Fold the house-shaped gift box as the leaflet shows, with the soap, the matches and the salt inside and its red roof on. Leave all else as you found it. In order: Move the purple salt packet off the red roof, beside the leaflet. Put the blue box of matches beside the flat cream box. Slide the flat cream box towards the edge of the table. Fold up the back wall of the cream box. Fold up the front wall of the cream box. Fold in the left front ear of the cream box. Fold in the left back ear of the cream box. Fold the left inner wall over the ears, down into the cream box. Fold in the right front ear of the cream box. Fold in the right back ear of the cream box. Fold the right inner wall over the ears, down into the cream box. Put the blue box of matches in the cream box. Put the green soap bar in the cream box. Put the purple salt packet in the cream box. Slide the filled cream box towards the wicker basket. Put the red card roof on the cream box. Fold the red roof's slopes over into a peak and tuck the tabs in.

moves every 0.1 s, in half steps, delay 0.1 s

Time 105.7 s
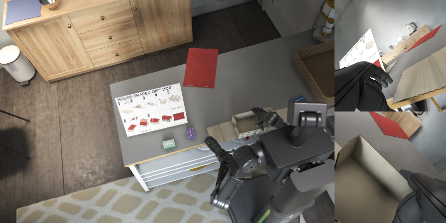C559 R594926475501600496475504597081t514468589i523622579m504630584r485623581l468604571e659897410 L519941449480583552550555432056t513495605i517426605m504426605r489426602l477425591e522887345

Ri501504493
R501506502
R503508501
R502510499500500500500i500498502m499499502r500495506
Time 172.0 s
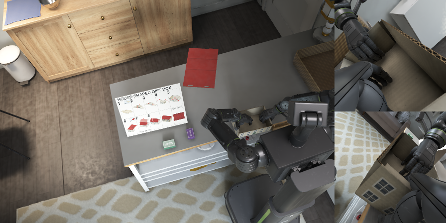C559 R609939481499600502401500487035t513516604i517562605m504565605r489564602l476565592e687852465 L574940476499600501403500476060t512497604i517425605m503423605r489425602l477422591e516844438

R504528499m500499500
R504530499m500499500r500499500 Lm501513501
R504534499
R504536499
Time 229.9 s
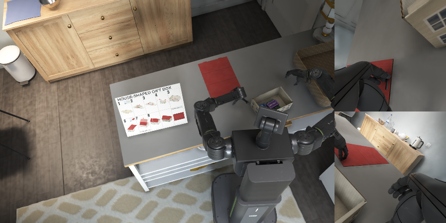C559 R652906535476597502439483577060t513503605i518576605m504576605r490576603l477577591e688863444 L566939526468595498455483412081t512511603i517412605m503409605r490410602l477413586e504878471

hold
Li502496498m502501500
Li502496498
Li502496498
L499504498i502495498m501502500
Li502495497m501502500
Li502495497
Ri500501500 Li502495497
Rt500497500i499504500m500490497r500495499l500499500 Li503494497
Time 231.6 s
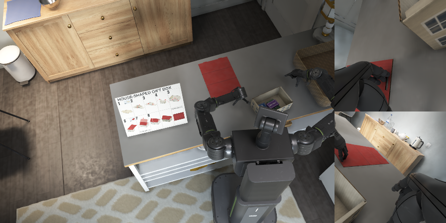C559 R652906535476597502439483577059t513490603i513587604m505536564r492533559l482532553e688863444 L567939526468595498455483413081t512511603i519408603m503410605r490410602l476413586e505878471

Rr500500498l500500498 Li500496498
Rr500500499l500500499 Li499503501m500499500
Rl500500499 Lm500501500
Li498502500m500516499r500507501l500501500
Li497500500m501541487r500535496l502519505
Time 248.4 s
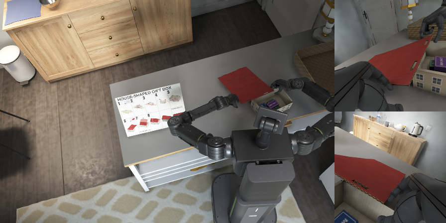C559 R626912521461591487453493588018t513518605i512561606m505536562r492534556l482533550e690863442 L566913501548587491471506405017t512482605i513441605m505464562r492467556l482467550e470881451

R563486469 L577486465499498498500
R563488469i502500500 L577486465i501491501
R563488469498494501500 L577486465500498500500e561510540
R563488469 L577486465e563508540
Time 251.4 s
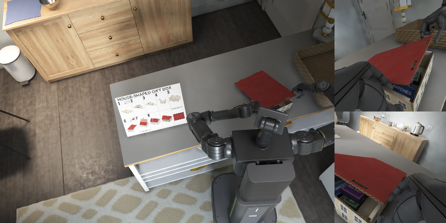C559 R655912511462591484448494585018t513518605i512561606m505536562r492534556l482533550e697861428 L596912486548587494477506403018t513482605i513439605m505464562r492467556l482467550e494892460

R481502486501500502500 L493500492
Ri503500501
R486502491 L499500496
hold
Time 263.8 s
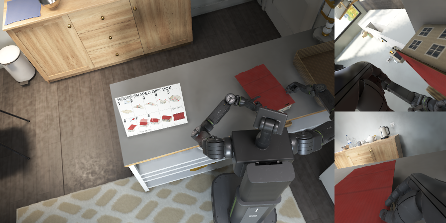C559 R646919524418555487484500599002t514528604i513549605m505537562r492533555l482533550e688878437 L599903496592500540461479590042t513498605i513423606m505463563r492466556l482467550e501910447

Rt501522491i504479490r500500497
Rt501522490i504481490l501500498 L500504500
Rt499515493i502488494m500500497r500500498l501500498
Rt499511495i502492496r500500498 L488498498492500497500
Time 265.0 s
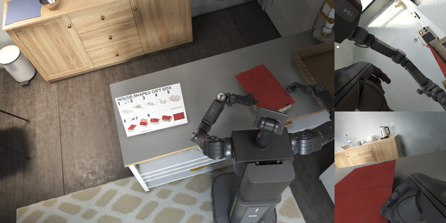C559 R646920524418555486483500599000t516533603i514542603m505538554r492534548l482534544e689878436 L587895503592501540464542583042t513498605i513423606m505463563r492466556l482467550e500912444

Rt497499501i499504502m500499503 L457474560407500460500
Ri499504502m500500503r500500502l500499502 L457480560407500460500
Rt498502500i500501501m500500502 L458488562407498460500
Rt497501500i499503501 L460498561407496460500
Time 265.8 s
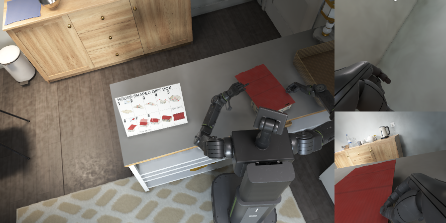C559 R647920524418555486483500599000t516533603i515543603m505537558r492535551l482533547e689878436 L576891520591502541493599512042t513498605i513423606m505463563r492466556l482467550e504916440

Rt497497501r500499502 L468530560405492462500e506514476
Rt497501500i499502501r500500501 L469534562406492464500e501510480
Rm500500499r500500499l500500499 L469536562406492464500
Rt497501500i499503501m500500498 L469536562406492464500
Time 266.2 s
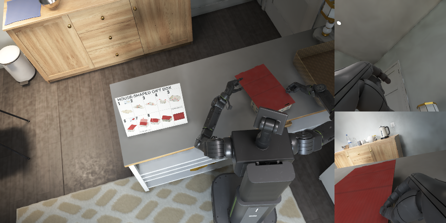C559 R647920524418555486483500599000t516533604i515543603m505537559r492534553l482533548e688878436 L571895529591504542513592464042t513498605i513423606m505463563r492466556l482467550e505918437

R497510499t497500500i499504501 L470538559406492464500
Rt497499500i499504502 L473542556404492465500
Rt497498500i499505502m500500501r500500501l500500501 L476546553404492465500
L481552549403492467500
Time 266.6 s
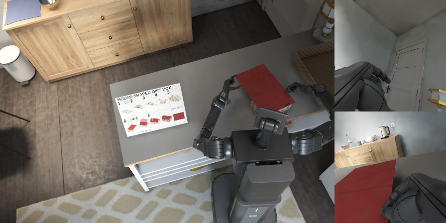C559 R647920524418555486483500599000t516533604i515543603m505537558r492534552l482533546e688878436 L566901538590507542530561426042t513498605i513423606m505463563r492466556l482467550e503918436

Rm500500502 L483560543402494470500
Rt497498501i499506502r500500501l500500501 L488568539403498472500
Rt497499501 L490574534402500474500
Ri499505502 L493578531402500474500
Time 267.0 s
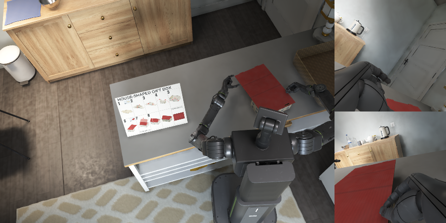C559 R647920524418555486484500599000t516532604i515542603m505537560r492534553l482533548e688878436 L564909545591512539538512408042t513498605i513423606m505463563r492466556l482467550e497913441

L496578527402500474500
Ri499505502 L501568525415500480500e476412574
Rt497498500i499506502 L511550523441500487500e496432562
Rm500500501 L524530523467500494500e517456547
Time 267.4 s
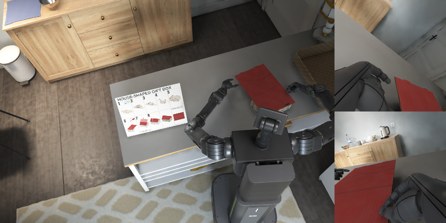C559 R647920524418556486483500599000t516533604i515542603m505537560r492534553l482533548e688878436 L564921549593517532536463414042t513498605i513423606m505463563r492466556l482467550e491902451

Rr500500501 L539516523
Rt496498501 L552506522
Rl501500501 L556502523
L549502519
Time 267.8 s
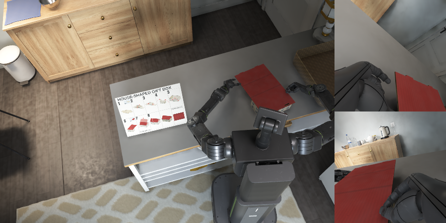C559 R647920524418556486483500599000t516533604i515543603m505537561r492534554l482533548e689878436 L571923553594518530535454418042t513498605i513423606m505463563r492466556l482467550e497897458

L531502513
hold
Rt496497500
hold
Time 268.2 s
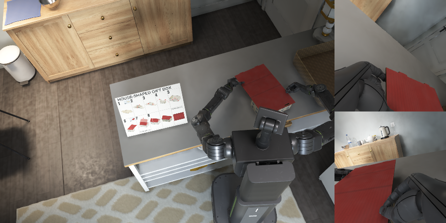C559 R647920524418555486483500599000t516533604i515543603m505537561r492534554l483533549e689878436 L575923554594518530535454418042t513498605i513423606m505463563r492466556l482467550e502897460

Rm500500501
hold
L500502500508500503500
Rt497499501i499505502 L500502500522500511500
R497512499t497500500m500500499r500500499l500500499 L501498497536500516500
Rm500500498 L501494497546500518500
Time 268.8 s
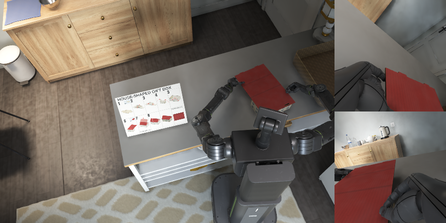C559 R647920524418555486483500599000t516532604i515542603m505537562r492534554l483533549e689878436 L575923554593518530536457417042t513498605i513423606m505463563r492466556l482467550e502898459

L502482495552500518500
Rt496499501 L502470495553500515500
L502458493553498515500t499500500
Rt496498500i498506502m500500501 L503452492555498515500
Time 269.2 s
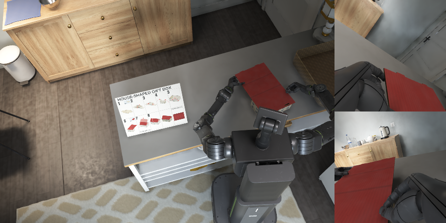C559 R647920524418555486483500599000t516532604i515542603m505537560r492534553l482533548e688878436 L575921554592519535538483409042t514498605i512423606m505463563r492466556l482467550e505904454

Rt496498500 L503450490555500515500
Rr500500501l500500501 L506450487555500515500i501502499
L506452483555502515500t497501499
L507454480557502514500t496501499
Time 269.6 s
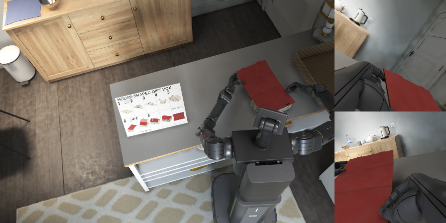C559 R647920524418555486483500599000t516532604i515542603m505537561r492534553l482533548e688878437 L576913553590516540538511408042t515498605i512423605m505463563r492466556l482467550e509910449

L506456478557502514500t495501499
L508458477557502514500i501501501
L510458477557502514500t495502499
Ri499507502m500500501 L509462475555504515500t494502500i502501501
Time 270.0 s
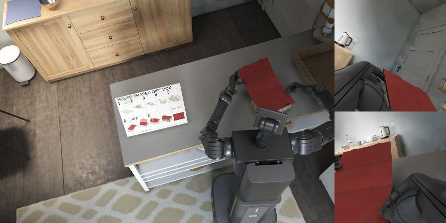C559 R646920524418555486483500599000t516532604i515542603m505537561r492534554l482533549e688878437 L577905550590511543535540415041t515497604i512423604m505463563r492466556l482467550e513913446

L511464474555504515500
L514466471555506515500
Rt497499500i499505502 L513468469556506517500t493501500
Rt497502499i499502501m500500499r500500499l500500499 L515470466556506517500t494500499e512496504
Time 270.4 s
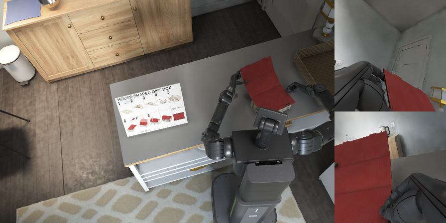C559 R646920524418555486483500599000t517532604i515542603m505537561r492534554l482533549e688878437 L578899546590506543530564429043t514499604i512423605m505463563r492466556l482467550e516915445

Rt497504499i499501501m500500497r500500498l500500498 L515470466556506517500t494500499i503501501e511494506
Rt497505499i500500501 L515470466556508517500e509492512
Rm500500497r500500498l500500498 L512476471546506514500e505490513
Rt497504499i499502501m500500497r500500498l500500498 L508484482532504511500
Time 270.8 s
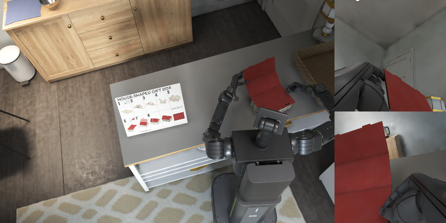C559 R647920524418555486484500599000t517532604i515542603m505537559r492534552l482533547e688878437 L581893540591502541520585452043t512499604i513423606m505463563r492466556l482467550e518914445

R497512497t497502499i499503501 Lt495499499
Rt496501499i498504501m500500499r499501499l500501499 Lt495498500
Rt497500500i499505502m500500501l500500501 Li501501500
Rm500500502r500500501 L500502500t496497500
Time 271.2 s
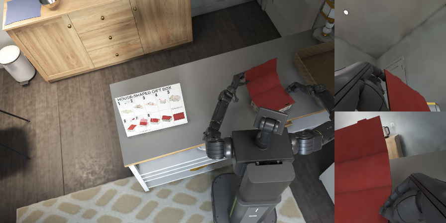C559 R647920524418555487484500599000t516532604i515542603m505537556r492534551l482534545e688878437 L582892539592501540517590460043t512499604i513424606m505463563r492466556l482467550e518913446

Rt497499500i499506502m500500502r500500502l501500502
Rt496499500m500500502l501500502 L502500493510500503500t496496500
Rm500500502r500500502 L506496483523500508500
Rt496498501 L510490470536500514500t497496500
Ri498507502 L514488464544500519500
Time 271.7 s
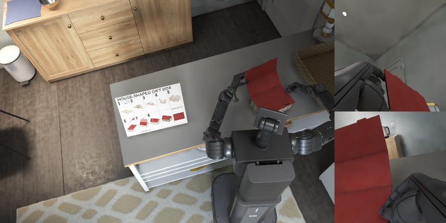C559 R647920524418555487484500599000t517532604i515542603m505537559r492535553l482533548e688878437 L582891538592501540515592463042t512498604i513424605m505463563r492466556l482467550e518914446

Rm500500501l500500501 L514488460549500519500t498496500i501501500
L516488459549500521500
Rr500500501 L516488459551500521500t498497500
L516488459551500521500t499498500
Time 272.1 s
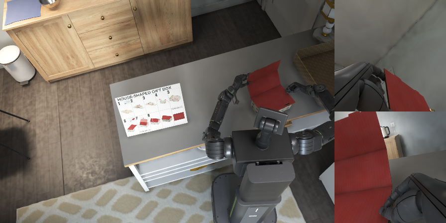C559 R646920524418555486483500599000t516532604i515543603m505537560r492534554l482533549e688878437 L584889532591501541506599485041t513496604i513422605m505463563r492466556l482467550e517913446

L516492459551502521500
L516496459549502519500t499499500
Rm500500501 L516500459549502519500i501503500
L515502457549500521500
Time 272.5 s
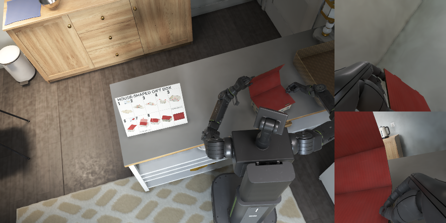C559 R646920524418555486483500599000t516532604i515543603m505537561r492534554l482533549e688878437 L587887526591501541495599510040t514496604i513422605m505463563r492466556l482467550e516913446

L515504457549500521500
L516506459549500521500t499500500
L516506459549502521500
L516508459549502521500i502502501
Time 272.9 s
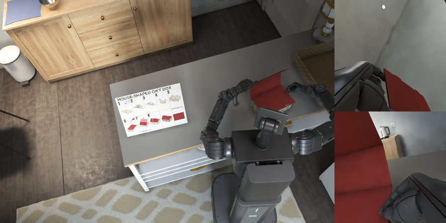C559 R646920524418555486483500599000t516532604i515543603m505537561r492534554l482533549e688878437 L590887520591501541484593534039t514495604i512423605m505463563r492466556l482467550e514913446

L516510459549502521500t500501500
L516514459549500519500
L517518461549500519500t499502500
L517520461549500519500
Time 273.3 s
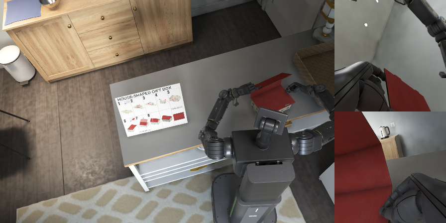C559 R646920524418555486483500599000t516532604i515543603m505537561r492534554l482533549e688878437 L592888514591501541475579556040t515495604i513423605m505463563r492466556l482467550e512912447

L517520461549500521500i501503501
L517520461549502521500t499501500
L513518467542502518500t499501500e488498503
L509514479
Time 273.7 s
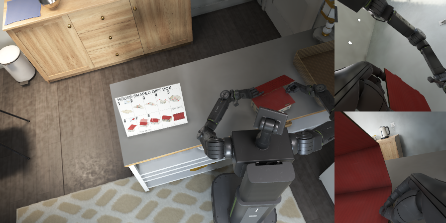C559 R646920524418555486483500599000t516532604i515543603m505537561r492534554l482533549e688878437 L595891507591500541466557575042t514497604i513423606m505463563r492466556l482467550e509912447

L504508490514500507500
Lt498501500
hold
Lt498500500
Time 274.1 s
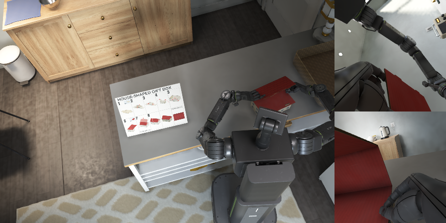C559 R646920524418555486483500599000t516532604i515543603m505537561r492534554l482533549e688878437 L596892505591501541464549579042t514498604i513424606m505463563r492466556l482467550e508912446

hold
L501506497507500502500
L503512490516500507500
L504520483529500512500t497499500
L508526477539500517500i500502500
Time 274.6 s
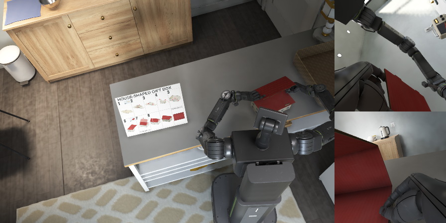C559 R646920524418555486483500599000t516532604i515543603m505537562r492534554l482533549e688878437 L596892505591500541464547581043t514499604i513424606m505463563r492466556l482467550e508912446

L509530475544500519500
L509532473549500519500
L509532473549500521500t498499500i501501500
L508532476549500521500t499499500
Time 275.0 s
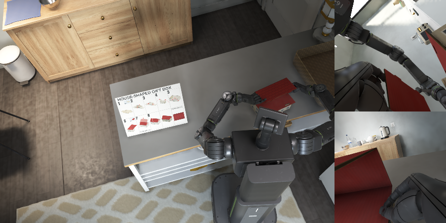C559 R646920524418555486483500599000t516532604i515543603m505537562r492534554l482533549e688878437 L598896501591500541460526588042t512498604i512424605m505463563r492466556l482467550e506912446

L506534478549500521500i502501500
L506534483549500521500
L505534485550502523500
L502534488550502523500
